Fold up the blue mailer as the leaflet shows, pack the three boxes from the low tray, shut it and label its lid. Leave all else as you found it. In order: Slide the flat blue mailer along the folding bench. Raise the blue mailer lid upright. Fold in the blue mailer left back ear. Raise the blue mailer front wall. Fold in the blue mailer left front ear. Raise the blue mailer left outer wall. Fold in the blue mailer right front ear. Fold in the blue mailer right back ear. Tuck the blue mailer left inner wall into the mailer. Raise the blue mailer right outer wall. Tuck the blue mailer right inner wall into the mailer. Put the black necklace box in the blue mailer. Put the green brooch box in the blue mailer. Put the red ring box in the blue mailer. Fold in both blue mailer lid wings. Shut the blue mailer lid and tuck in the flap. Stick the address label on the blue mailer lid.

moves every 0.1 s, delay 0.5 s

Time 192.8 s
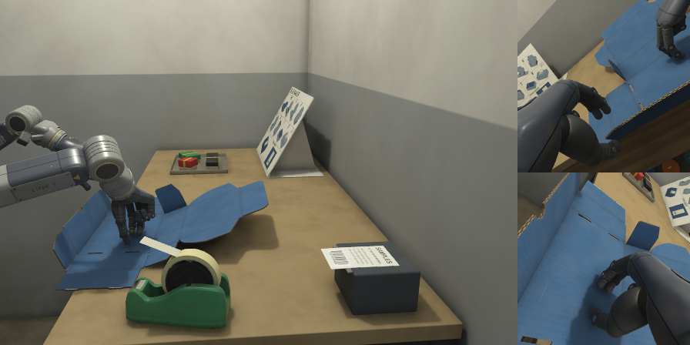C516 R428600484501600501513498599030t516527623i523572625m506573625r490541565l478539559e361568426 L394586533529596502404529494039t515480624i524426626m506426625r490460566l479461560e290586540

L514500498501516502500
L512499497500517502500
L511499495500517502500
L511499494500518502500
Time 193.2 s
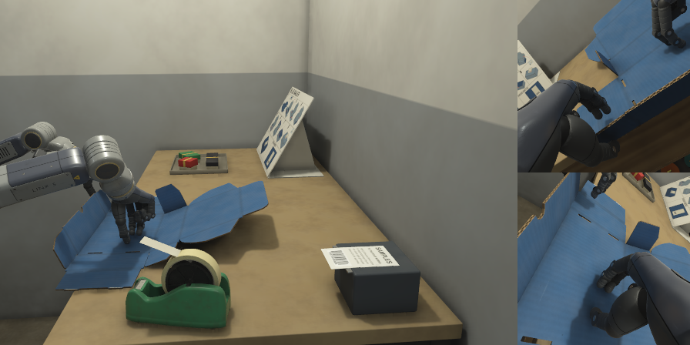C516 R428600484501600502513498599030t516527623i523572625m506573625r490541565l478539559e361568426 L402596533528596501404528497039t515480624i524426626m506426625r490460566l479461560e291586540

L511499493501518502500
L510500493501517502500t500498500
L509500492501517502500t500497500
L508500491501518502500e525495496
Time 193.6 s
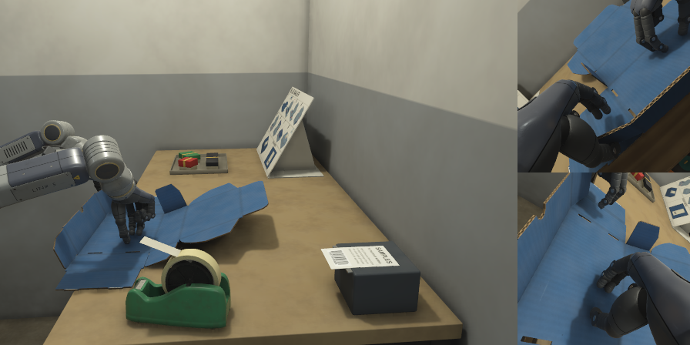C516 R428600484501600502513498599030t516527623i523572625m506573625r490541565l478539559e361568426 L408596532525597495405525520041t515482625i524426626m506426625r490460566l479461560e301587537

L507500490501518502500
L506499489501517501500
L505499489501517501500t499497499
L504500488501517502500
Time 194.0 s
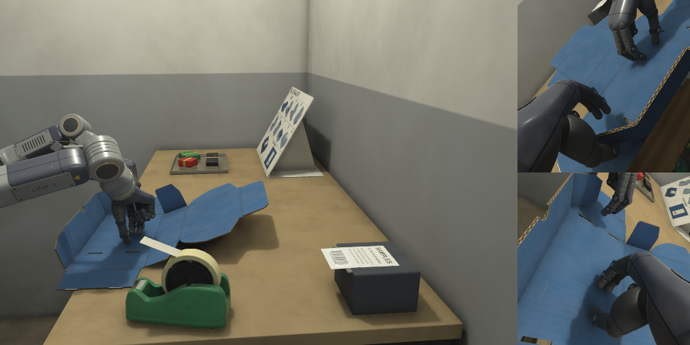C516 R428600484501600502513498599030t516527623i523572625m506573625r490541565l478539559e361568426 L411595529520598490414522545042t515482625i524426626m506426625r490460566l479461560e312586536

L503500487501517502500
L502500484502517501500
L501500480502515501500
L497502473503509502500
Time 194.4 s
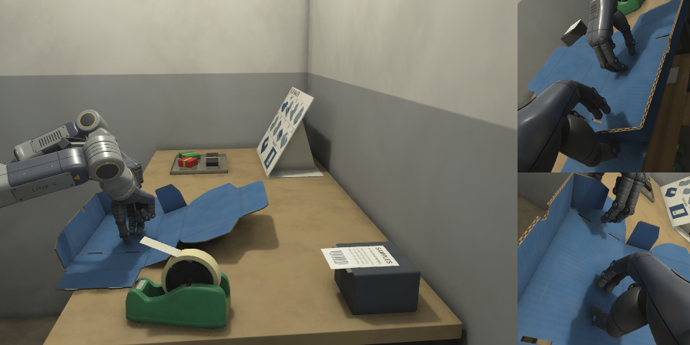C516 R428600484501600502513498599030t516527623i523572625m506573625r490541565l478539559e361568426 L414595524514598487429520567041t515481625i524426626m506426625r490460566l479461560e323584535

L491504469504503503500t501498500
L484507472504500503500
L481509480503499502500
L488506489
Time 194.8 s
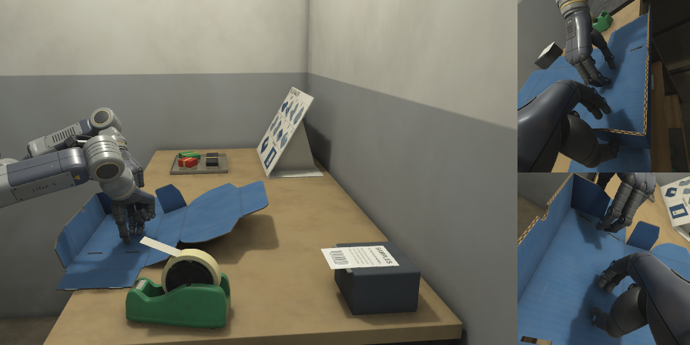C516 R428600484501600502513498599030t516527623i523572625m506573625r490541565l478539559e361568426 L414594518509599486449516584040t514481624i524426626m506426625r490460566l479461560e332581535

hold
Lt503500501
L502501502
L511497509
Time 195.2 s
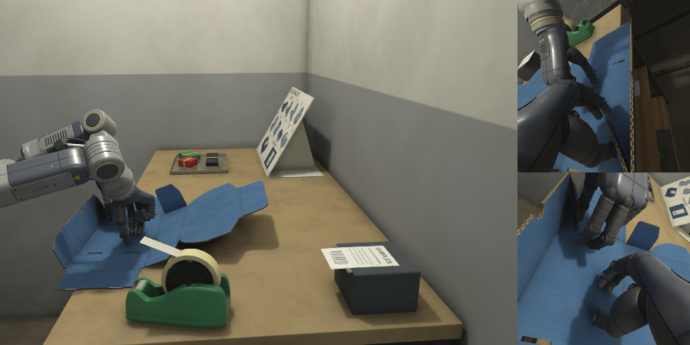C516 R428600484501600502513498599030t516527623i523572625m506573625r490541565l478539559e361568426 L409596506504600491453510588039t514480624i524426626m506426625r490460566l479461560e331581533

L520494519t503502500
L518494533
L511494540501500500500t500502500
L505478528t498501500
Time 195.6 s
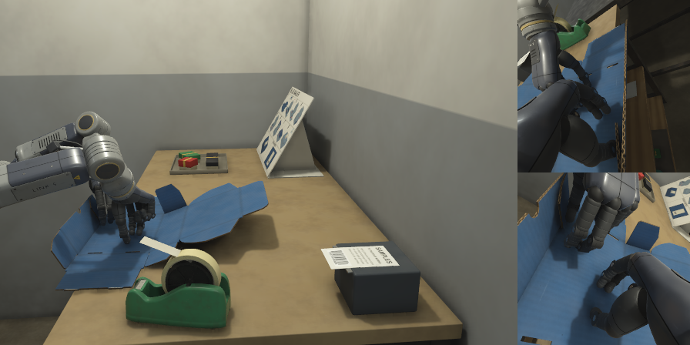C516 R428600484501600502513498599030t516527623i523572625m506573625r490541565l478539559e361568426 L407597505504600492452509587038t514479624i524426626m506426625r490460566l479461560e328582533

L502460510
L501457501
L500466500
L500481500
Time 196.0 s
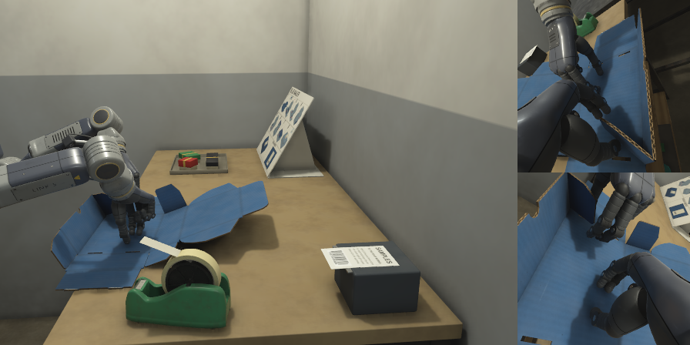C516 R428600484501600502513498599030t516527623i523572625m506573625r490541565l478539559e361568426 L413595516504600492452509587039t517480625i524426626m506426625r490460566l479461560e334580535

hold
hold
hold
L495502505502503496500t500503500i500497500m500497500
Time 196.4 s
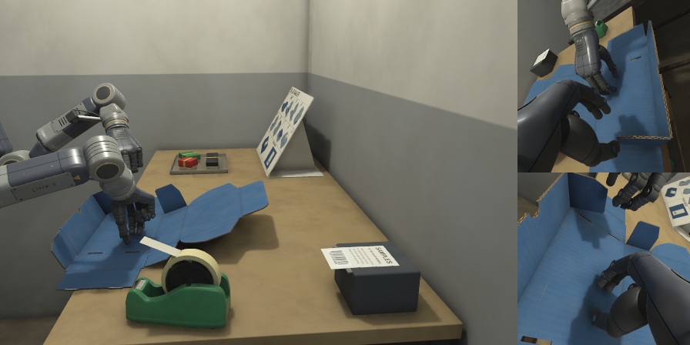C516 R428600484501600502513498599030t516527623i523572625m506573625r490541565l478539559e361568426 L414579521504600493452508587040t515481625i524426626m506426625r490460566l479461560e342576537

L488503512504505491500
L484504517505507487500
L482504519505508485500
L481504520506508485500
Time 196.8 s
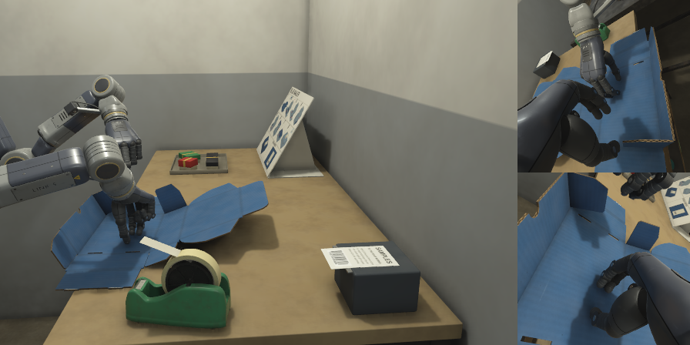C516 R428600484501600502513498599030t516527623i523572625m506573625r490541565l478539559e361568426 L414576521504600493452508587040t515481625i524426626m506426625r490460566l479461560e345574537

L480505520506508485500
L480506520506508485500
L481506521506508486500
L481505521506508486500
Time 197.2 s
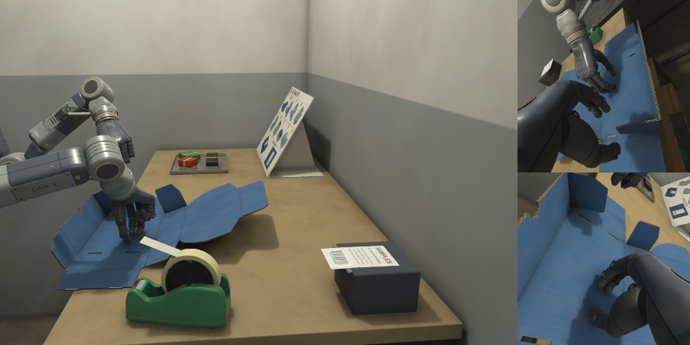C516 R428600484501600502513498599030t516527623i523572625m506573625r490541565l478539559e361568426 L408577527519598498461510592045t515483625i524423626m506423625r490460566l479461560e339577538

L481505520506508485500
L482506520507508485500
L483509520507507485500
L486517516505506484500
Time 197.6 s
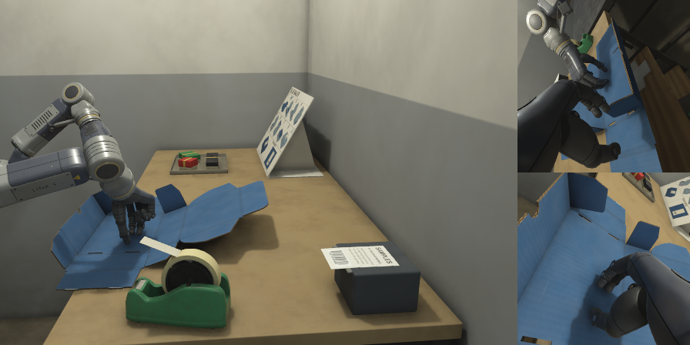C516 R428600484501600502513498599030t516527623i523572625m506573625r490541565l478539559e361568426 L400579536542591503475509596046t515483625i524423626m506423625r490460566l479461560e326583540

L490526512504505484500
L495536507503502483500
L500543502502501482500
L502545501502500483500
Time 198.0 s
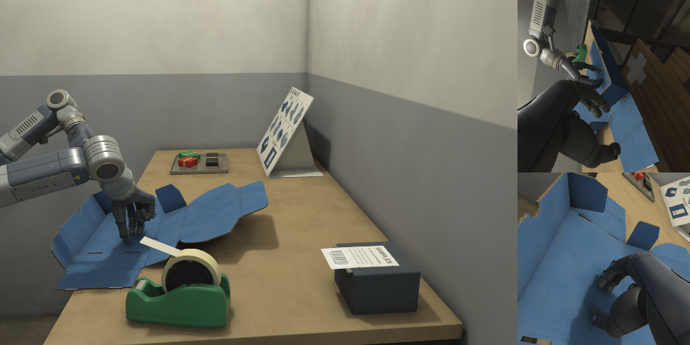C516 R428600484501600502513498599030t516527623i523572625m506573625r490541565l478539559e361568426 L392580546563578505488503599046t515483625i524423626m506423625r490460566l479461560e313586539

L505543501501500485500
L512535501501500491500
L521524501501500497500
L526512501
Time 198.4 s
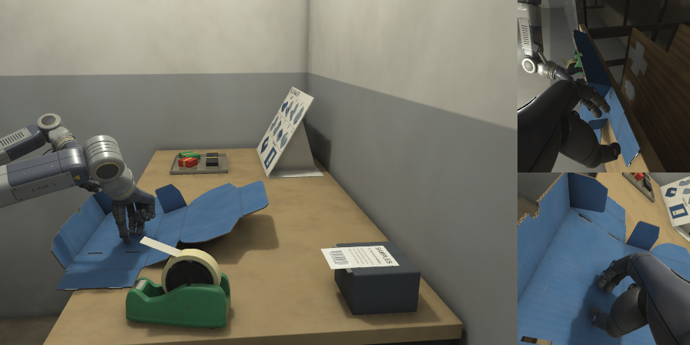C516 R428600484501600502513498599030t516527623i523572625m506573625r490541565l478539559e361568426 L388593550581559504494500600046t515483625i524423626m506423625r490460566l479461560e295586534

L526503501
L516491500500500500500
L507482500498500499500
L505482499493500496500
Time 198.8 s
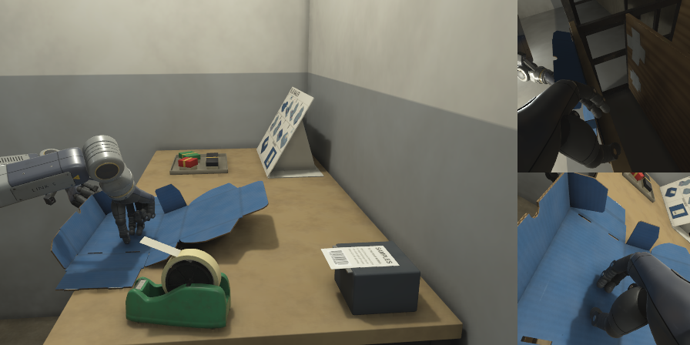C516 R428600484501600502513498599030t516527623i523572625m506573625r490541565l478539559e361568426 L393609551590543505494500600046t515483625i524423626m506423625r490460566l479461560e286584530

L507486499488499495500
L506488499485499496500
L504487498483500498500
L503488496483502499500
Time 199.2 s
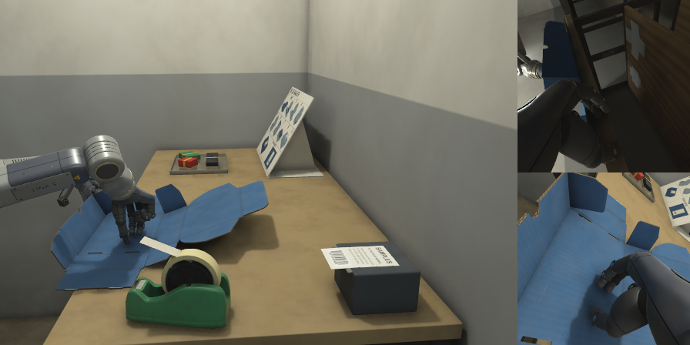C516 R428600484501600501513498599030t516527623i523572625m506573625r490541565l478539559e361568426 L401608551590542505494501600046t515483625i524423626m506423625r490460566l479461560e293586533

L503489494483503499500m499499501
L503489491483504500500
L503488489483505500500
L504486483485506500500m499499500
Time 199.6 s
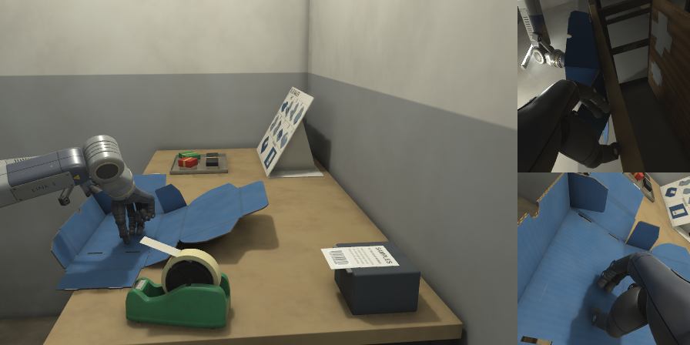C516 R428600484501600501513498599030t516527623i523572625m506573625r490541565l478539559e361568426 L402601551593537498494519598045t516484625i524423626m507423625r490460566l479461560e295586534

L504484478488507501500
L504485475493507501500
L504488478498505500500m500498500
L502499497500500500500
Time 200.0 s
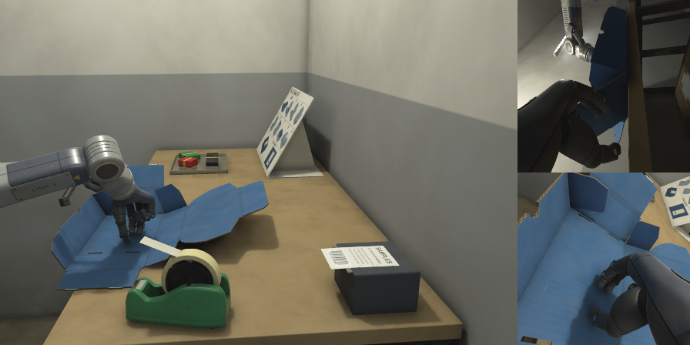C516 R428600484501600501513498599030t516527623i523572625m506573625r490541565l478539559e361568426 L403596547593534484500544590046t515484625i524423626m506424626r490460566l479461560e298587535

L499512517501495500500
L497518524506493500500m501500500
L495517522512494500500
L486513516512495500500
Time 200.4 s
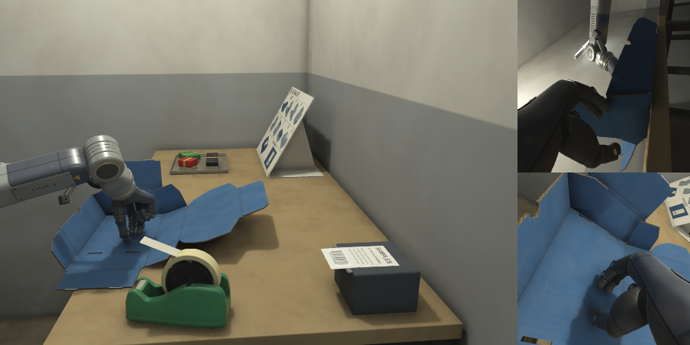C516 R428600484501600502513498599030t516527623i523572625m506573625r490541565l478539559e361568426 L404589537590531470508557582045t515484625i523423626m505423625r490460566l479461560e300587536

L475508509510496501500
L470499501508499504500
L473490495507501507500
L485482492507502511500
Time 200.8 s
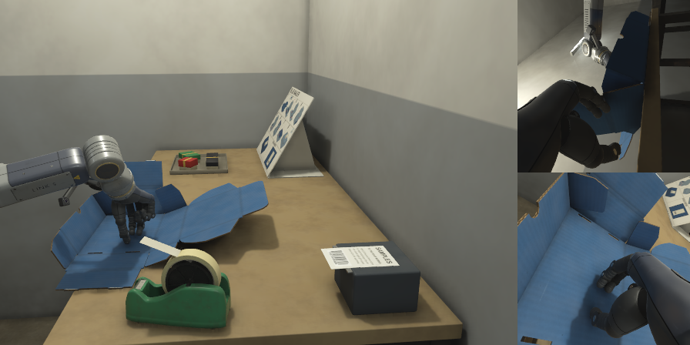C516 R428600484501600501513498599030t516527623i523572625m506573625r490541565l478539559e361568426 L403593544592532478503552585046t515484625i523423626m506422625r490460566l479461560e299587535

L498478491509502514500
L504477491510502514500
L505477491509502514500
L505477491509502514500
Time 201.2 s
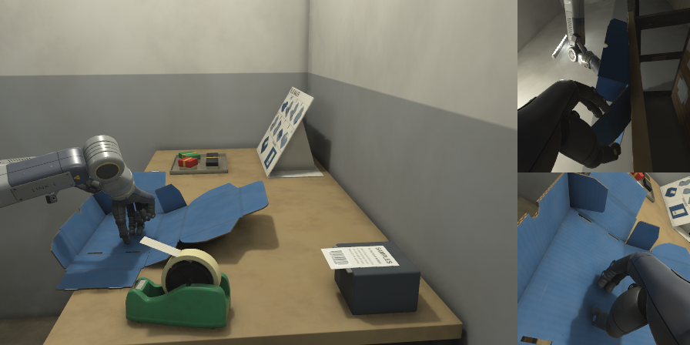C516 R428600484501600502513498599030t516527623i523572625m506573625r490541565l478539559e361568426 L392595547591538486498539592046t515484625i523423626m507423625r490460566l479461560e292586532

L504477491510502515500
L504477491510502515500
L505478492509502514500
L504481493508502512500
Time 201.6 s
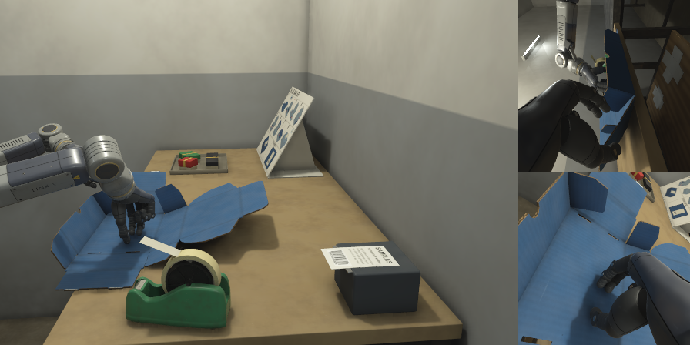C516 R428600484501600502513498599030t516527623i523572625m506573625r490541565l478539559e361568426 L390586544581557490494525597046t515484625i523423626m507423625r490460566l479461560e292586532

L503485494506501510500
L502491496503500506500
L502498498501500502500
hold
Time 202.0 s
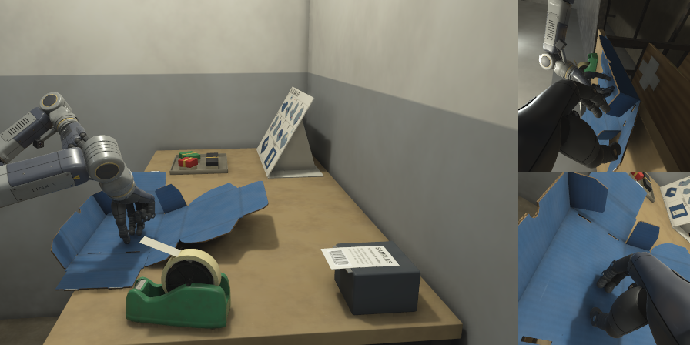C516 R428600484501600502513498599030t516527623i523572625m506573625r490541565l478539559e361568426 L391576540567575498493508599046t515484625i523423626m507423625r490460566l479461560e307587538

hold
R497505497 Lt500497500i500503500m500503500
R497488497t499492501i500503500m500502500 Lt500492499i500504499m500504499r500500499l500500499
R498467499t500493501i501503500m500503500r500500501 Lt500498500i500502500m500503500r500499500l499500500
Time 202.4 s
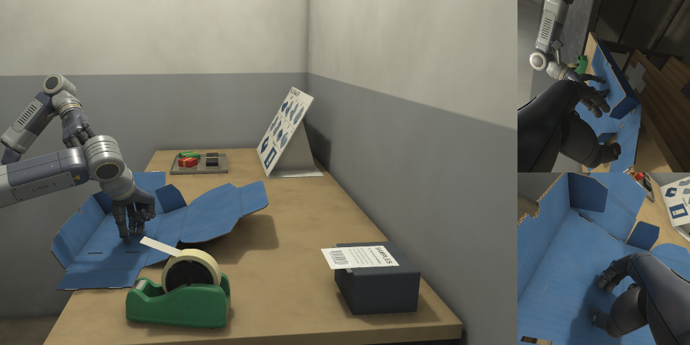C516 R428600484501600502513498599030t516527623i523572625m506573625r490541565l478539559e361568426 L391570539557582504494500600046t515484625i523423626m507423625r490460566l479461560e322584541

R497450499t500495500i501504500m500503500l501500501 Lt500490498i500505499m500505499r500500499l500500499
R494451496501504499500m500503500 Lt500502500i500499500m500500501r500500501l500500501
R491460493502509498500 L499499499500500501500i500499500m500499500
R488478490502513497500 L507498492499497504500e510498496
R487494487503515497500 L515496484497493507500
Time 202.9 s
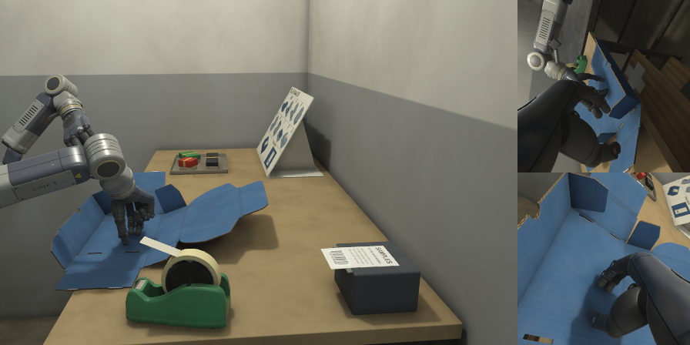C516 R428599483500600500513500599037t515521624i523573625m506574625r490541565l478539559e361568426 L392571539557582504494500600041t515481624i523425625m507425625r490460566l479461559e322584541

R485500487504516496500 L520495477496490510500
R484501487504517496500 L524494474496488511500r500500499
R484501487504517496500 L525493474496488512500
R484501487503517496500 L524493474496488512500
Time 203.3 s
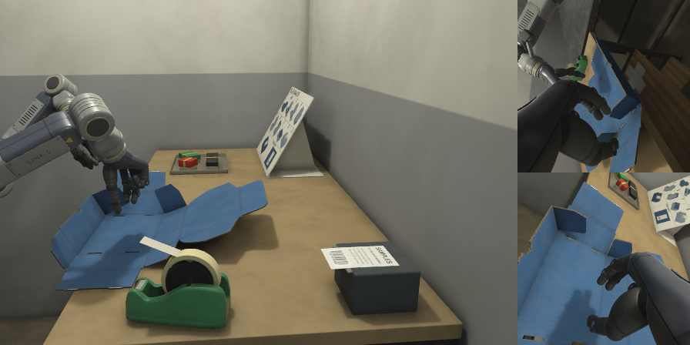C516 R426578482502600502519498598045t515517624i524577625m506577625r490541566l479539560e364565425 L392571539556582504494500600037t515478624i523426625m507427625r490460566l479461560e322584542

R485501487503517496500 L525493474495487511500
R485501487504517496500 L525493474495487511500
R484500487504517496500 L524493474495488512500
R484500487503517497500 L525494475495488512500
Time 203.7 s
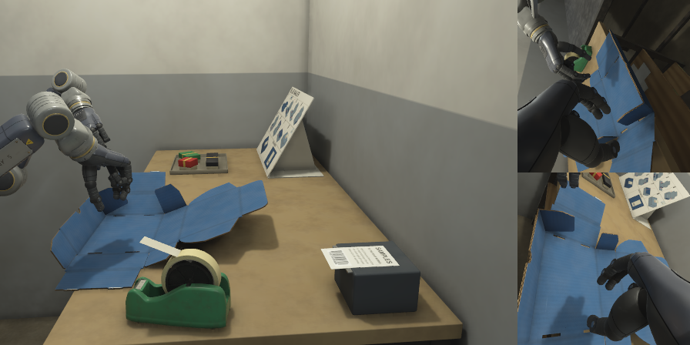C516 R420577476509599506543491590046t515517624i524577625m506578625r490541566l479539560e352574422 L400569529543590506479503598040t515480624i524426625m507426625r490460567l478461560e331581539

R484501488503516497500 L525495475496488512500
R484501488503516496500 L523498476496488511500
R484501488503517496500 L517515482497491508500
R484500488504517496500 L510535489498495504500
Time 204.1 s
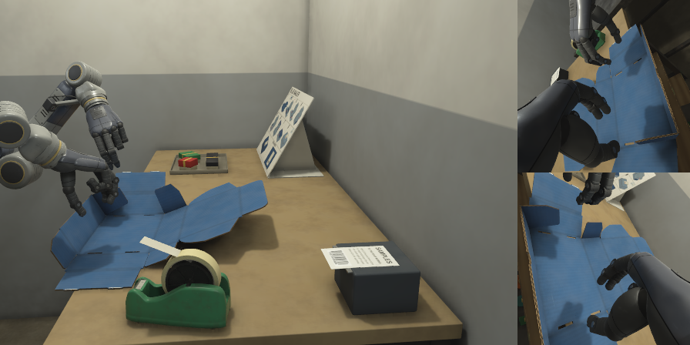C516 R414577470517598509564482575046t515517624i524577625m506578625r490541566l479539560e337582424 L411566518524597506460504592040t515480624i523426625m507426625r490460566l478461560e343575535

R484500488504517496500 L504547495498497501500
R485501488503517496500 L500550500499499500500
R485501489503517496500 L499550501
R485500489503516496500 L499547501
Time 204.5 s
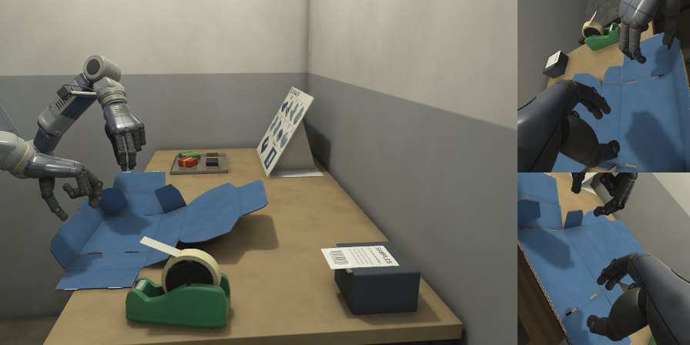C516 R407577465525597509580475555046t515517624i524577625m506578625r490541566l479539560e321586428 L422564506504600502443500582040t515480624i523426625m507426625r490460566l478461560e354566530

R486500489503514496500 L499535501
R489500491502512497500 L499523501
R493500495501507499500 L499518500
L499514500
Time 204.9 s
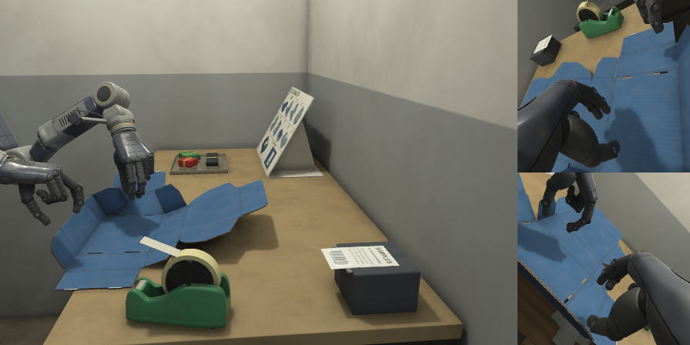C516 R401577459533594507590467530046t515517624i524577625m506578625r490541566l479539560e303586434 L424583503499600500439499579040t515480624i523426625m507426625r490460566l478461560e347572530

R500501500500500500500 L498513500
hold
Lt500497500i500501500m500501500l500500499
Lt500491499i500503500m500504499r500499498l501500498
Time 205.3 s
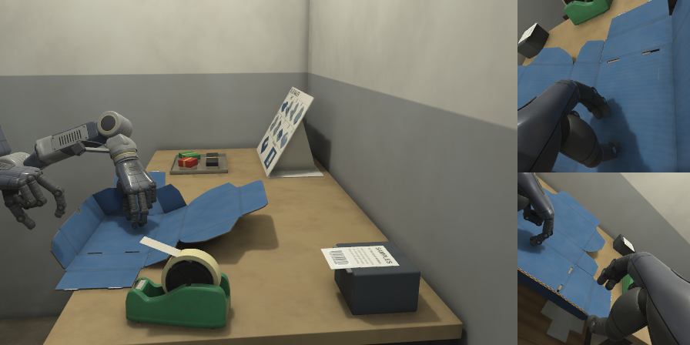C516 R396577454539592503592461508046t515517624i524577625m506578625r490541566l479539560e288583437 L424599503499600500439499580040t515481624i523426625m507426625r490460566l478461560e341576531

Lt501486498i500506499m500506498r500500497l501500497
Lm500505499r500500497
R501500501 Lr500500497l501500497
R502501501 Lt500492499i499502500m500499501r500500497
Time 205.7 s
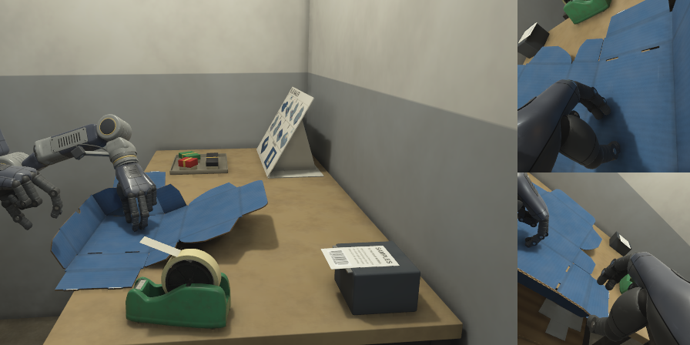C516 R395577453540592503592460506046t515517624i524577625m506578625r490541566l479539560e287582438 L425600503500600500439500579041t515482624i523427625m506426625r490460566l478461560e341576531

Lt500497501i499500501m500497501r500500497l501499498
Lt500500501i500499501r500500497l500500498
Lt500502501i500498501m500497501r500499498l500499499
Lt500503501r500499500
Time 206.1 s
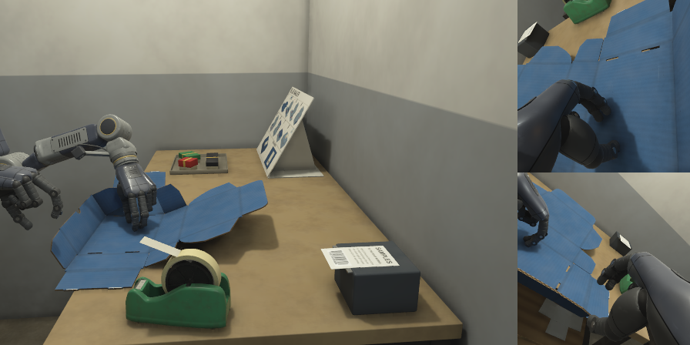C516 R395577453539592503592460506046t515517624i524577625m506578625r490541566l479539560e287582437 L425600503500600500439500579034t516479623i524429624m506431623r490460563l479461557e341576531

L497513501t500504501i500497501m500498501r500499502l500499501
L497515501l500500502
L497516501t500505501r499500503
L497517501m500497500l500501502
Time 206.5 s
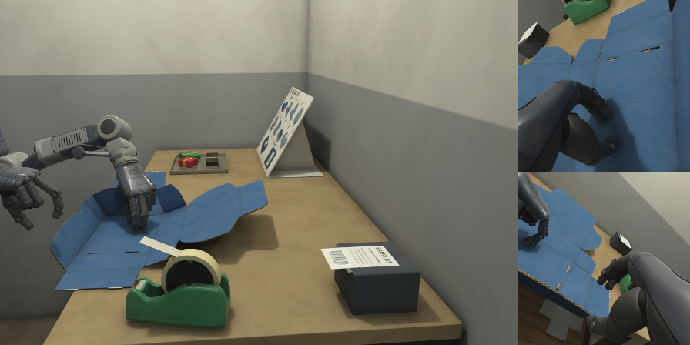C516 R395578454539592503592461506046t515517624i524577625m506578625r490541566l479539560e287583437 L425600503500600500439501579029t515474623i523430625m507430624r490460560l479460554e341576531

hold
L497518502r500500502l500500502
Li500496501
hold
hold
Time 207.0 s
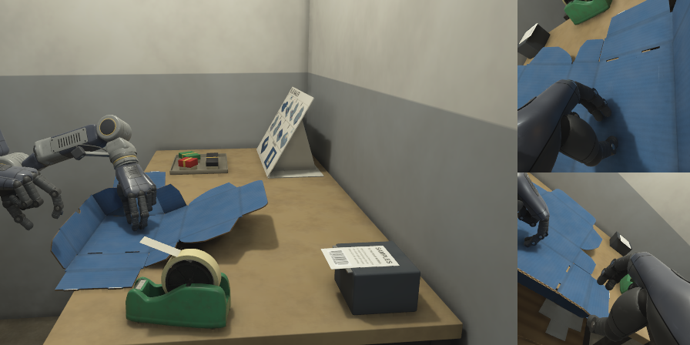C516 R395577454540592503592460506046t515517624i524577625m506578625r490541566l479539560e287583437 L425600503501600500439501579030t515475623i523430625m506429625r490459562l479460556e340576531

R501511501t500504500i500498500m500499500e489496507
R502522501t501513498i499494499m500494499r500500498l500500498
R508526501t500505500i499498500m500498500r500499500l500499500
R515527501t501513498i499493499m500493499r500500498l500500498
R519527501t500494501i500501501m500501501r500500501l500500501 Ll501501500
R521525501
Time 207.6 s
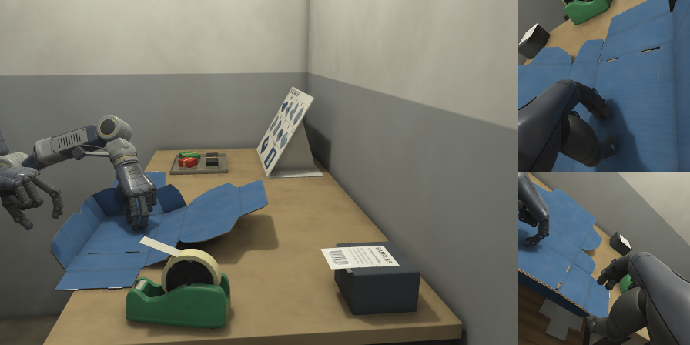C516 R395577454539592503592460506046t515517624i524577625m506578625r490541566l479539560e287583437 L425600503501600499439501579032t515475623i523431625m506427625r490459564l478460558e341576531

R522516502500497501500
R522508503500492502500m500501500
R518502504499487503500
R513499504499484504500
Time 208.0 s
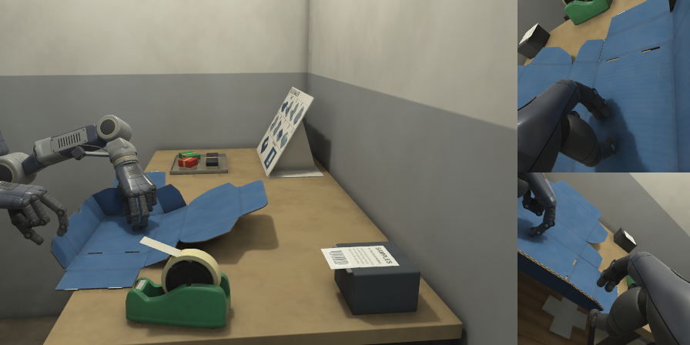C516 R398588454539592503592461506033t515526624i523573625m506574625r490540565l479539559e283581440 L425600503501600499439501579032t516475623i523430625m506426625r490459564l478460558e341576531

R511497505499483504500
R511497506499483504500
R511498507499483504500t500502500
R510499508498483504500
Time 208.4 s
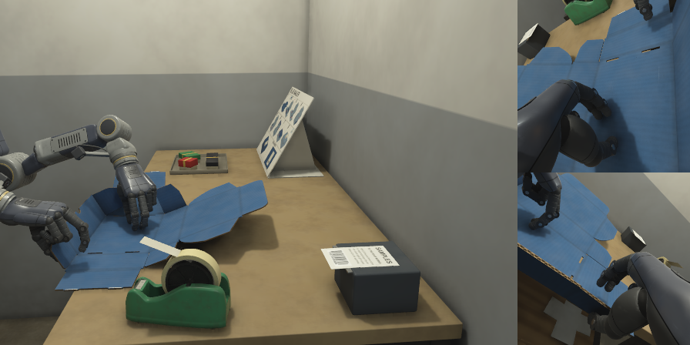C516 R407596455538592505592462511040t515520624i523574626m506575626r490540566l479539559e292584437 L425600503501600499439501579032t516475623i523430625m506426625r490459564l479461558e340576531

R509499509498483504500t500503500
R508499510498483504500
R507499510498483504500t500504500
R506499511497483503500
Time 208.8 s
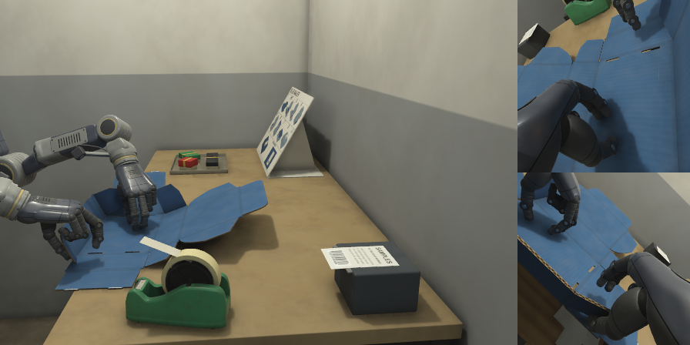C516 R412595457530595512588468535042t515517625i523574626m506575625r490540566l479539559e305587434 L425600503501600499439501579032t516475623i523430625m506426625r490459564l479461558e340576531

R505499511497483503500t500504499
R503500512498482502500
R502500513498482502500
R502499514498483502500 L497518502
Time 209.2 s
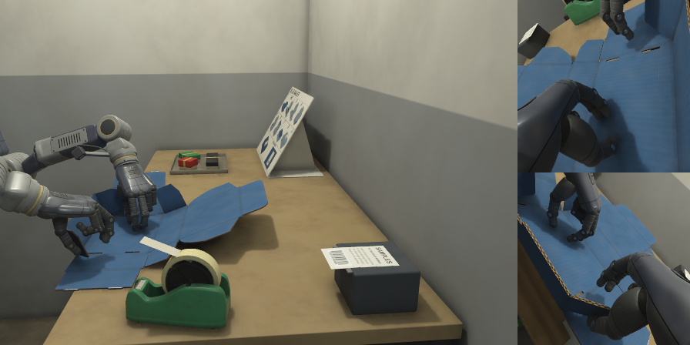C516 R415594461521597515577474558041t515518625i523574626m506575625r490540566l479539559e319586430 L425600503501600499439501579032t516475623i523431625m506426625r490459564l479461558e340576531

R501499516498484501500
R498500520498485501500t500501500
R493502526497491502500
R488505529496497502500t501501500
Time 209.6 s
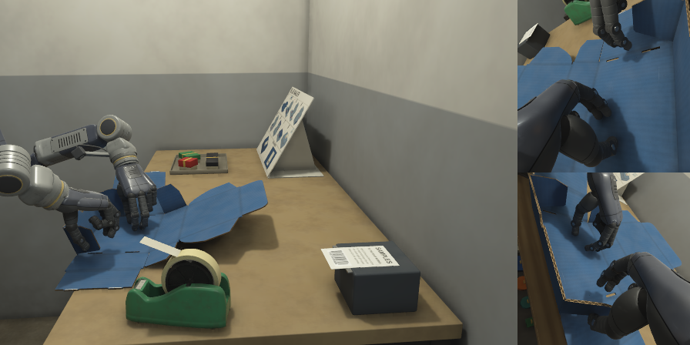C516 R416593466512598516559480578039t515520624i523574626m506575625r490540566l479539559e330584426 L425600503501600499439501579032t516475623i523431625m506426625r490459564l479461558e341576531

R482509526496500502500
R480511519496501502500
R487508510
hold
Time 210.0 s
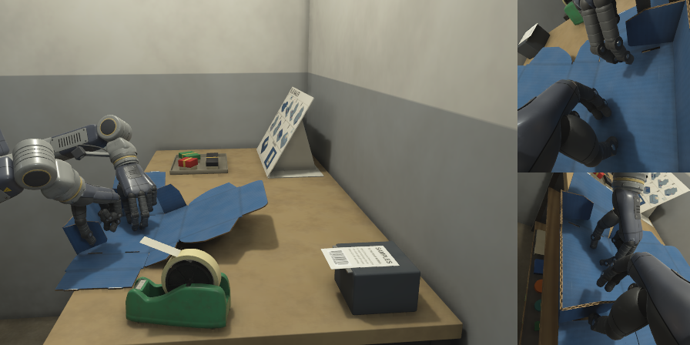C516 R416593473506599515538484591039t515520624i523574626m506575625r490540566l479539559e340581424 L425600503501600499439501579032t516475623i523431625m506426625r490459564l479461558e341576531

hold
R502501499t505500501
R511497493
R520492484t505499501
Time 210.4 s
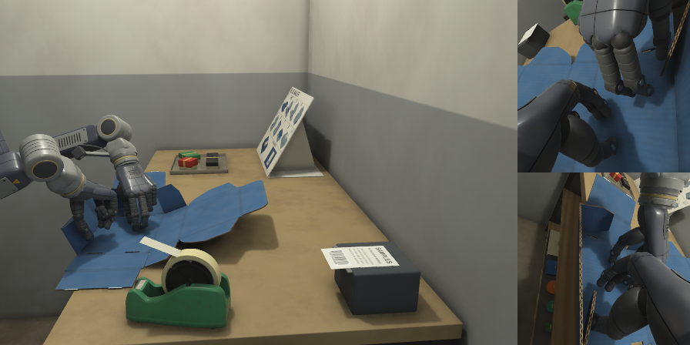C516 R408596483503600509536491593039t514520624i523574626m506575625r490540566l479539559e338582427 L425600503501600499439501580032t516475623i523431625m506426624r490459564l479461558e341576531

R521492470
R517493462t500499500
R509479472t498499500e513493488
R503462489e519489490
